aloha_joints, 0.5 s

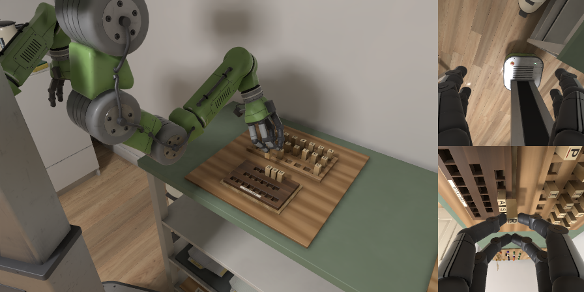R joints 28 -13 45 83 95 141 111, 362 -481 121, -19 -44 -87, 91 -42 1, 12, tips 18 -12 147, 18 16 146, -18 6 146, -18 -6 146. L joints -10 -56 95 79 108 162 -152, 359 148 192, 0 0 -100, 0 -100 0, 126, tips 18 74 147, 18 -74 147, -18 -74 147, -18 74 147. Torso joints 792. Base. Camera -405 -518 665, 79 21 -58, 24 -97 -2
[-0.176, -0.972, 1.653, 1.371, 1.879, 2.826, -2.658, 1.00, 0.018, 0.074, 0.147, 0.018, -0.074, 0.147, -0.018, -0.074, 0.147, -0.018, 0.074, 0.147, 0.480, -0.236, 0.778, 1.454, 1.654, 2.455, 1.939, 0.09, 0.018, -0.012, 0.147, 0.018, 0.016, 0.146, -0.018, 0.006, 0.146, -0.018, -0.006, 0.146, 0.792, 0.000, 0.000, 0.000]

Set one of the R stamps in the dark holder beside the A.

[-0.174, -0.971, 1.651, 1.372, 1.880, 2.826, -2.658, 1.00, 0.018, 0.074, 0.147, 0.018, -0.074, 0.147, -0.018, -0.074, 0.147, -0.018, 0.074, 0.147, 0.471, -0.266, 0.672, 1.515, 1.733, 2.359, 2.056, 0.00, 0.018, -0.005, 0.144, 0.018, 0.007, 0.143, -0.018, -0.001, 0.143, -0.018, 0.001, 0.143, 0.792, 0.000, 0.000, 0.000]
